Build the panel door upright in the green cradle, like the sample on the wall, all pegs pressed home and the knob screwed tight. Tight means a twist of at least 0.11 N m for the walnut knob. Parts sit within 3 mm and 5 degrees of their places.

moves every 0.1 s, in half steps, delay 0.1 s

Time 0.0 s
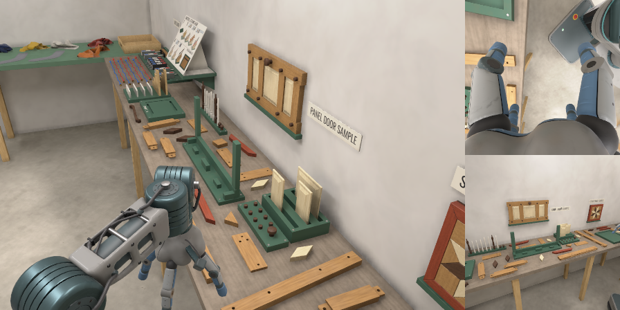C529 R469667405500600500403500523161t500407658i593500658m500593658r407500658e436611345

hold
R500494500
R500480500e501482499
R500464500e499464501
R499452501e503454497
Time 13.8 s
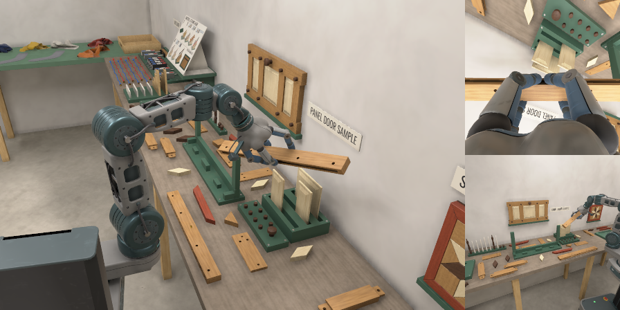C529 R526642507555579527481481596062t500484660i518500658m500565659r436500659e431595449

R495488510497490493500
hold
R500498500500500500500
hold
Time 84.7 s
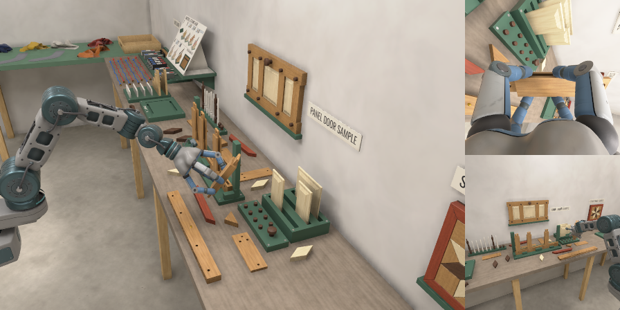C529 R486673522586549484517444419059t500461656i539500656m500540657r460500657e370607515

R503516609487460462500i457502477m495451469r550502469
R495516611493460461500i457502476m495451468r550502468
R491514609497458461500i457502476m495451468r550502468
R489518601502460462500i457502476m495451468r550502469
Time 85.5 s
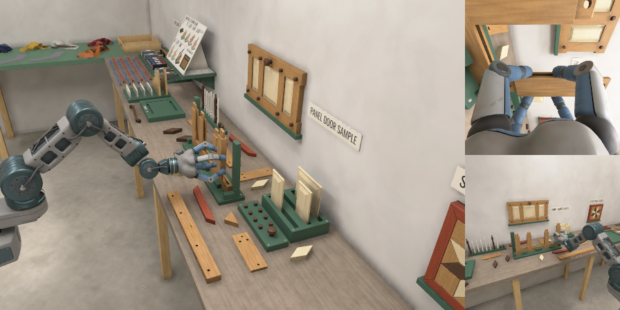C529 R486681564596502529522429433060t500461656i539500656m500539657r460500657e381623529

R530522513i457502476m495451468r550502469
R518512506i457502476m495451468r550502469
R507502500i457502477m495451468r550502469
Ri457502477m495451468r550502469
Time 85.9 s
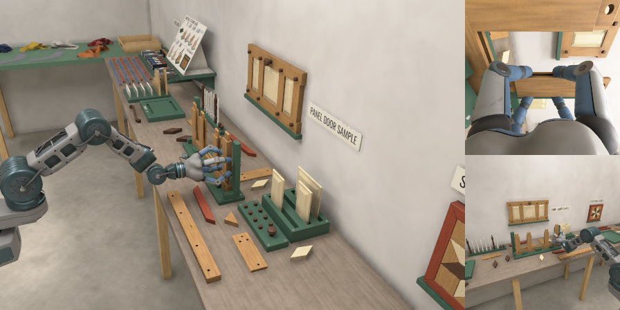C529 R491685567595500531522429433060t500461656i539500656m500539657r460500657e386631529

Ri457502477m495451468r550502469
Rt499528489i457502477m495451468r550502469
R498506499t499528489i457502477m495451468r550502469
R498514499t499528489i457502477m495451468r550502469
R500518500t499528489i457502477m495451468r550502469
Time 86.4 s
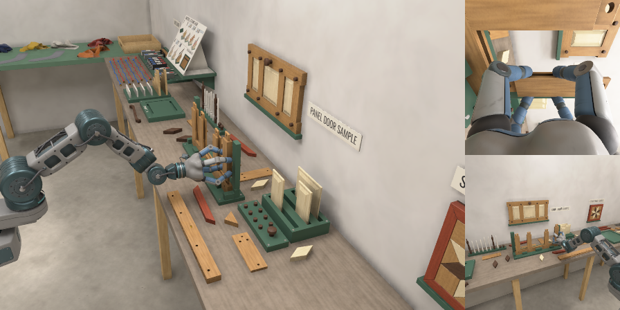C529 R491685567595500531522429433060t500461656i539500656m500539657r460500657e386631529

R500518500t499528489i457502477m495451468r550502469
R499522497t499528489i457502477m495451468r550502469
R498526499t499528489i457502477m495451468r550502469
R500528500t499528489i457502477m495451468r550502469
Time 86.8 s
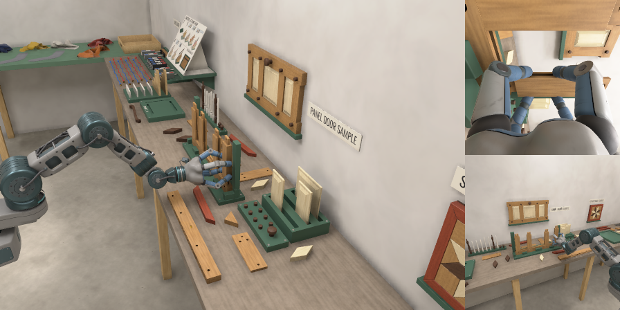C529 R491689567595500532522429433059t500461656i539500656m500539657r460500657e387634530

R500524500t499528489i457502477m495451468r550502469
R500514500t499528489i457502477m495451468r550502469
Rt499528489i457502477m495451468r550502469
R498502499t499528489i457502477m495451468r550502469
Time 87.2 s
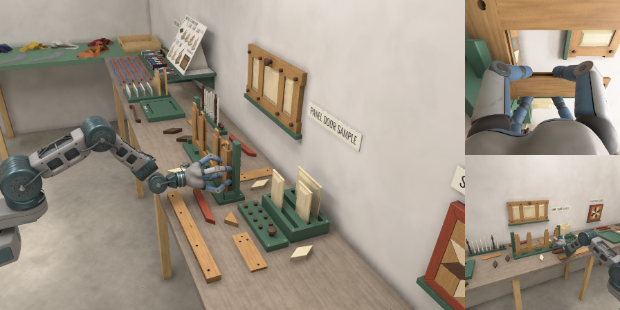C529 R491694567595500531522429433059t500461656i539500656m500539657r461500657e388638531

Rt499528489i457502477m495451468r550502469
Rt499523492i464502483m497458477r542502478
Rt500509498i486501496m498482494r518501494
Rt500499500i501500500m500501500r499500500
Rt500497500i503500500m500503500r497500500
R500502500t500495500i504500500m500504500r496500500
Rt500490500i510500500m500510500r490500500
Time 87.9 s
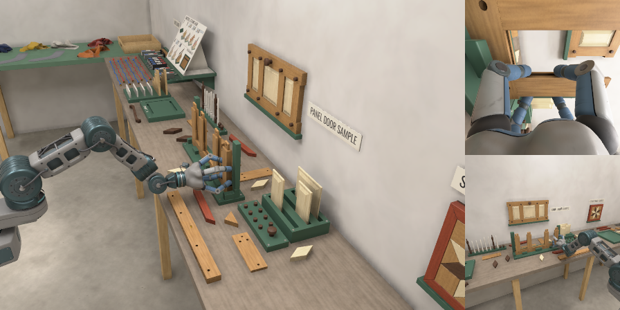C529 R490694567595500532522429433066t500458657i542500657m500543657r457500657e388638531

Rt500488500i511500500m500511500r489500500
Rt500492500m500508500r492500500
Rt500497501i504500501m500503501r497500501
Rt500498501i500500501
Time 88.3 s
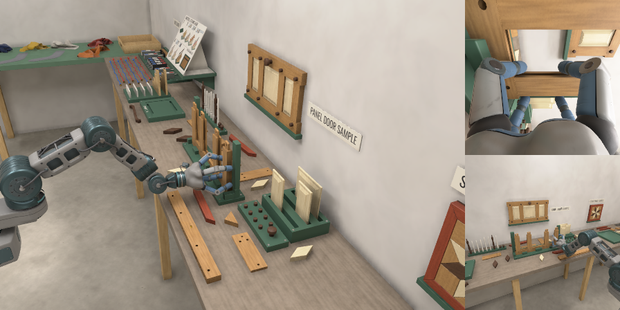C529 R491694567595500531522429433086t500448657i553500657m500553657r447500657e388638531

R497502501m500499500r501500500
R486500496m500499500
R468500491
R455494482498502503500
R449486472493506508500t500501500
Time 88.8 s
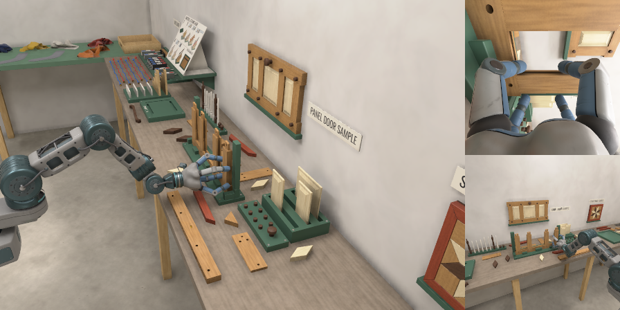C529 R487694566595500532523429433086t500447658i552500658m500552657r448500657e387636532

R450466454484514523500
R452446437474522540500
R452426420469520552500
R453420414467512555500
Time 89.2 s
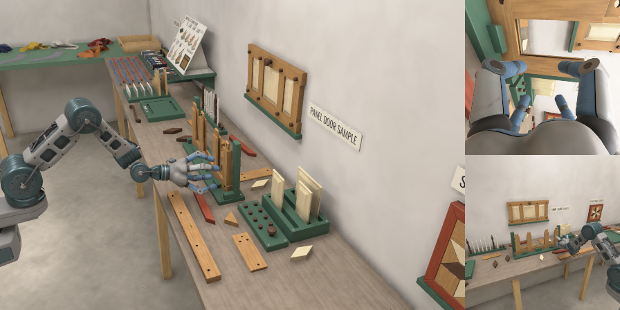C529 R476688557596519522529426439085t500448658i552500658m500552658r448500657e376618529

R450416415469498552500
R446416422471488545500
R447422429474482536500
R451434441479478527500e442478421
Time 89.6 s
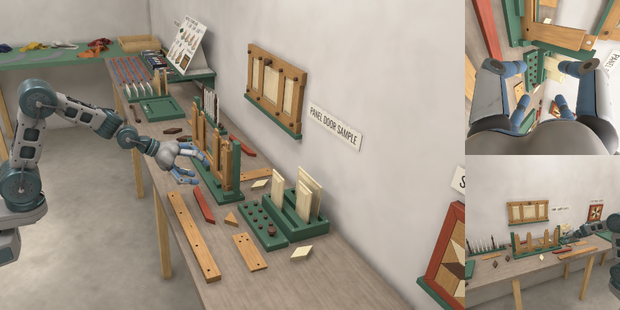C529 R465672539582555512554429455085t500448658i552500658m500552658r448500657e355598507

R462450454485480521500
R474462466489486514500
R487478483493492508500
hold
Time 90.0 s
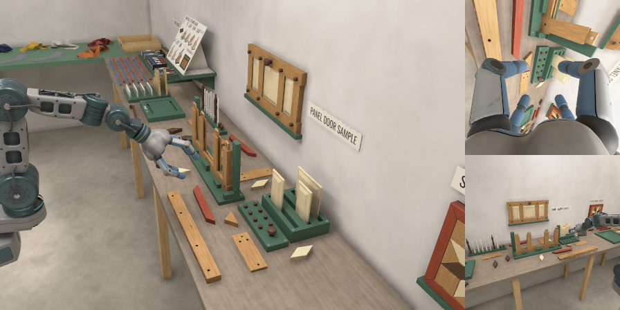C529 R456662528571569515570434472085t500448658i552500658m500552658r448500657e346595495

hold
hold
hold
B504500499
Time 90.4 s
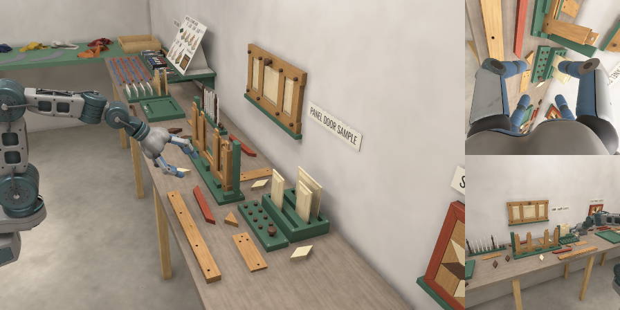C529 R456661528570570515571435474085t500448658i552500658m500552658r448500657e345595494

B512500496
R502502501 B521500492
B530500489
B538499486
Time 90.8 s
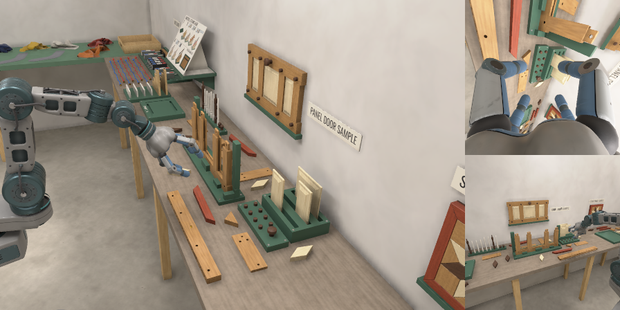C529 R462660529570570514571435473085t500448658i552500658m500552658r448500657e349595496

B545499483
B551499483
B556499482
B560499480
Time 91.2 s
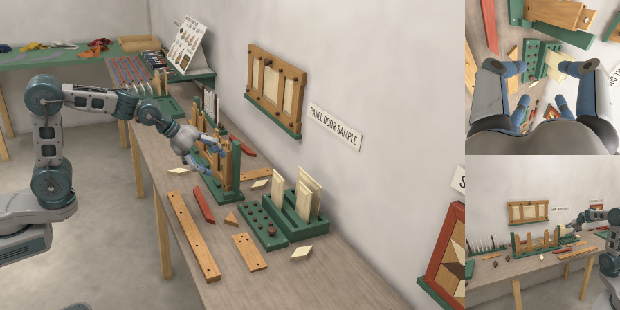C529 R482660532571570510569435469085t500448658i552500658m500552658r448500657e367595504

B564499478
B567499477
B567498476
R501500498 B566498477
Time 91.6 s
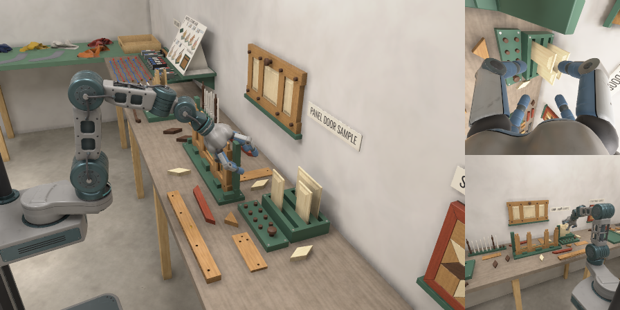C529 R510661535571570505567435464085t500448658i552500658m500552658r448500657e392595515

B565499479
B562499481
B558499480
B553499481
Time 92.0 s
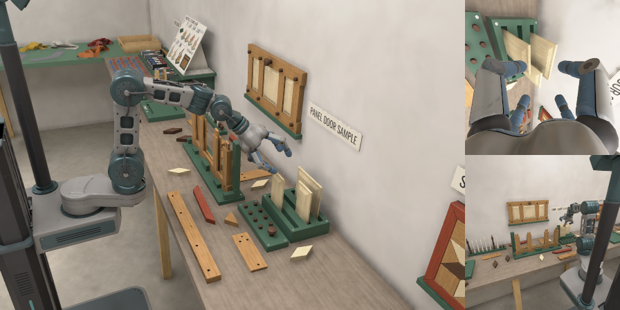C529 R537661535571570500564435460085t500448658i552500658m500552658r448500657e419595524

R498500499 B547499484
B540499487
R498498501 B532499490
B523500493
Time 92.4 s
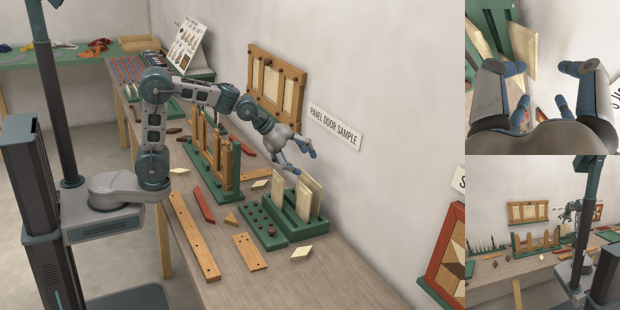C529 R556661534571570497562435457085t500448658i552500658m500552658r448500657e439595529

B515500496
hold
hold
hold
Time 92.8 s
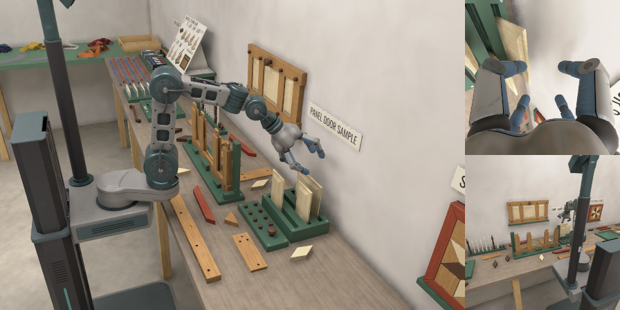C529 R561661535571570496562435456085t500448658i552500658m500552658r448500657e445595531

hold
hold
Rt500511500i489500500m500489500r511500500
Rt500512500i488500500m500488500r512500500
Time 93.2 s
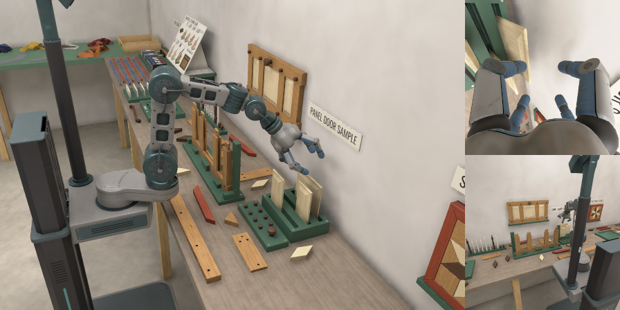C529 R561661534571570496562435456085t500448658i552500658m500552658r448500657e445595531

Rt500512500i488500500m500488500r512500500
Rt500512500i488500500m500487500r512500500
Rt500508498i488500497m500488497r511500497
Rt500503500i496500500m500497500r503500500
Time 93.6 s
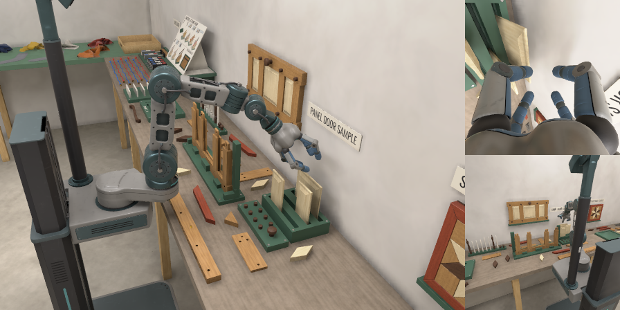C529 R561661534571570496562435456054t500464658i537500658m500537658r463500657e445595531

Rt500507498i490500497m500490497r509500497
Rt500518493i475500489m500475489r525500489
Rt500502499i496500499m500496499r503500499
Rt500495502i507500503m500507503r494500503
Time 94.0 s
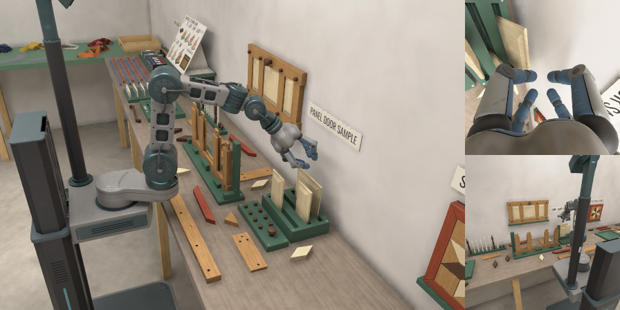C529 R561661534571570496562435456024t500477653i520500652m500520652r479500652e445595531

hold
hold
R498500501497496503500
R491502502492484508500
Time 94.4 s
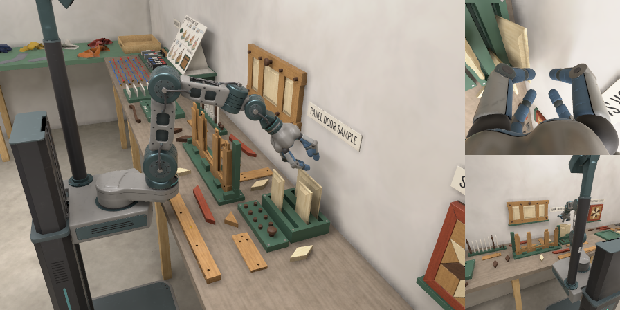C529 R561661534571570496562435456045t500468657i532500657m500532657r468500657e445595531

R482506503486470513500
R474508503478458519500
R467510507472444526500
R460512510470430527500
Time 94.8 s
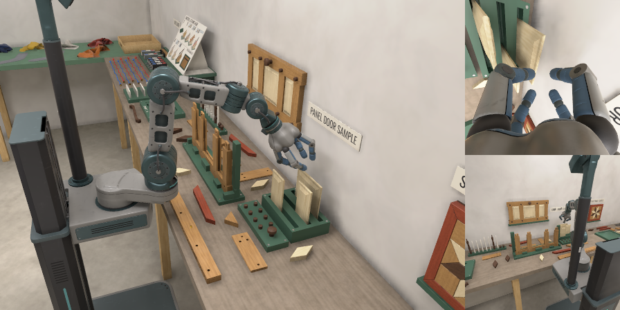C529 R556662535563578503577439483046t500468657i532500657m500532657r468500657e445595528

R455510506468422526500
R453508506468418524500
R454510508471416521500
R457510507476414518500
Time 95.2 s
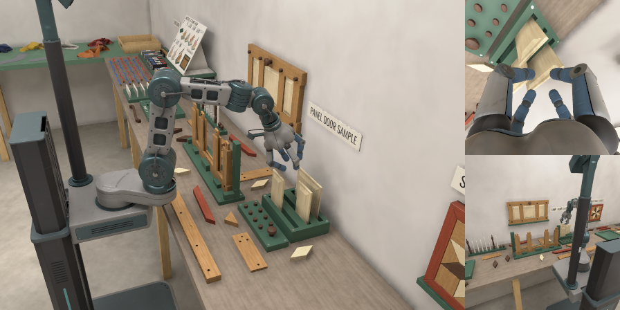C529 R546665538542590514579457543046t500468657i532500657m500532657r468500657e447595524

R459512505479418517500
R467514506482426514500
R479522507487444509500
R498530506495472505500
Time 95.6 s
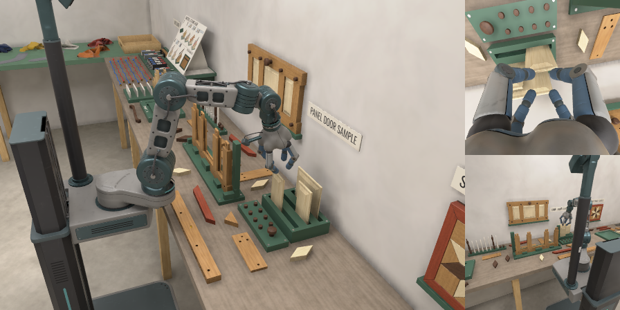C529 R537667539523596518545474585046t500468657i532500657m500532657r468500657e452597521

R507530504499492504500
R505516504499498502500
R502504501
hold
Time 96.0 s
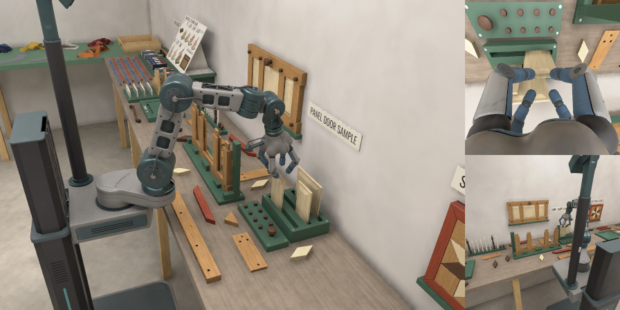C529 R538672540519597518538476589046t500468657i532500657m500532657r468500657e455598521

hold
hold
R498514501
R498528501
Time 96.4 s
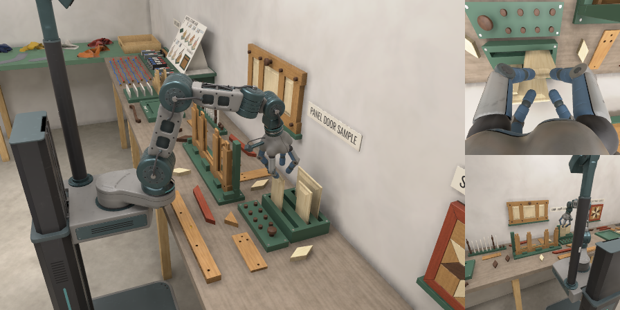C529 R538673540519596518538476589046t500468657i532500657m500532657r468500657e455598521

R498532501
R499530502502500499500
R500530500
R500530500500500500500
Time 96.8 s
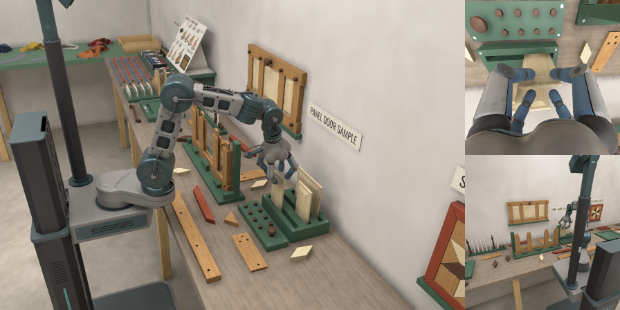C529 R538679540519596519538475589046t500468657i532500657m500532657r468500657e456598521

R500528500
R498526499
R498514499
R500504500
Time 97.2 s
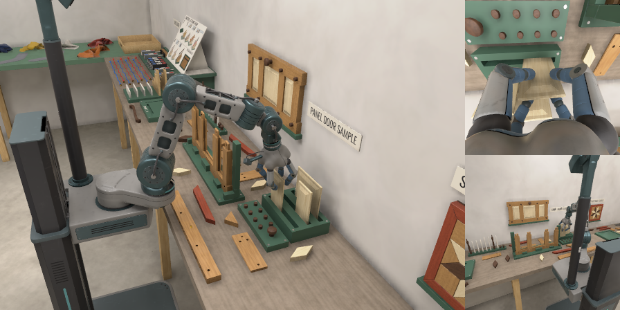C529 R537685540519596519538475589046t500468657i532500657m500532657r468500657e458598521

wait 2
Rt500504500i495500500m500495500r504500500
hold
Rt500504500i495500500r504500500
Rt500504500i495500500m500495500r504500500
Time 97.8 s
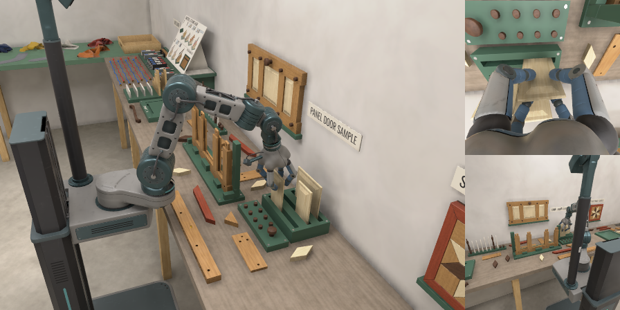C529 R538685540519596519538475589040t500471657i529500657m500529657r470500657e458598521

Rt500504500i495500500m500495500r504500500
Rt500504500i495500500m500495500r504500500
Rt500504500i495500500m500495500r504500500
Rt500504500i498500500m500498500r504500500
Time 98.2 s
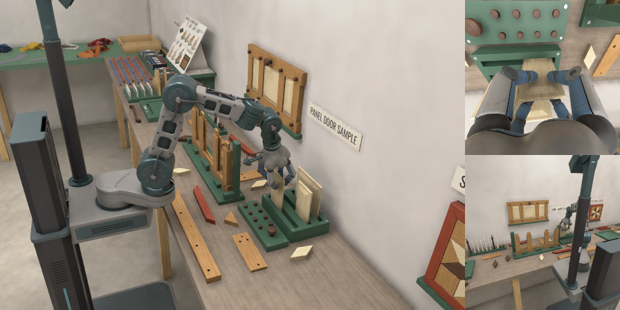C529 R538685540519596519538475589030t500475657i524500658m500524657r474500657e458598521

Rt500499500r501500500
Rt500511494i480500489m500480489r519500490
Rt500523486i462500475m500463475r536500477
Rt500531479i453500462m500454462r545500464
R500496500t500529481m500456464r543500466
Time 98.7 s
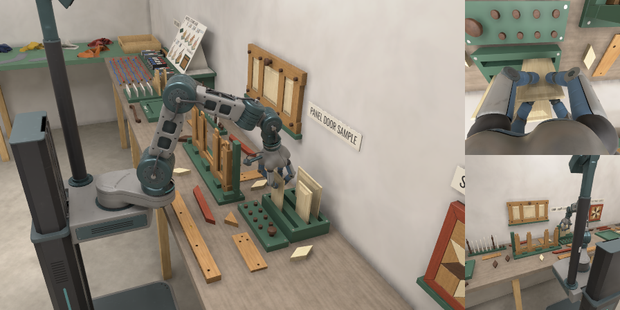C529 R537685540519596519538475589023t500479655i521500657m500521656r479500656e458598521

R502482501t500528482i456500464m500456465
R504466501m500457465r542500467
R502456501
R501452502
